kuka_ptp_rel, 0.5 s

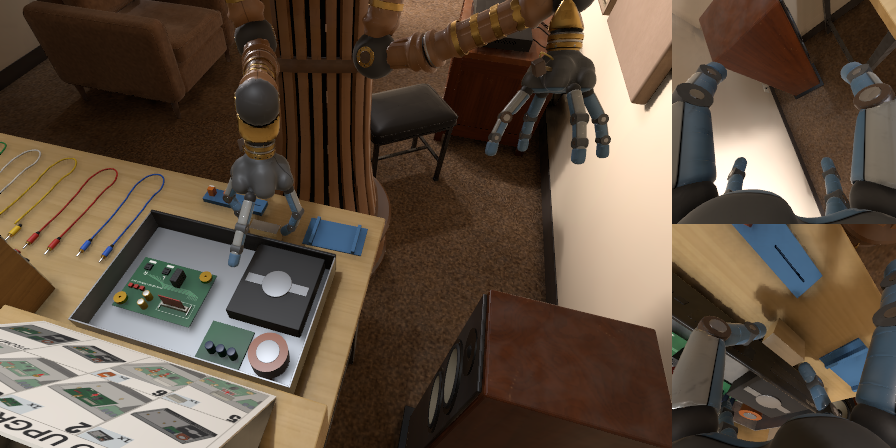R joints -100 11 88 108 -17 -96 -67, 565 -90 54, 20 -6 -98, 27 96 0, 76, tips 0 -48 179, 146 0 158, 0 48 179, -146 0 158. L joints -52 19 107 133 12 -108 36, 502 489 228, 58 -1 -82, 0 -100 0, 195, tips 0 110 179, 110 0 179, 0 -110 179, -110 0 179. Torso joints 505. Base. Camera 1125 76 753, -63 -1 -78, -2 100 0

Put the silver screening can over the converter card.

R: PTP_REL {A1 -0.62, A2 -0.35, A3 0.46, A4 -0.62, A5 0.33, A6 0.65, A7 0.45}
R: GRIP(68.7)
R: SET_thumb({thumb_x 0.0, thumb_y 5.1, thumb_z 0.0})
R: SET_middle({middle_x 0.0, middle_y -5.3, middle_z -0.1})
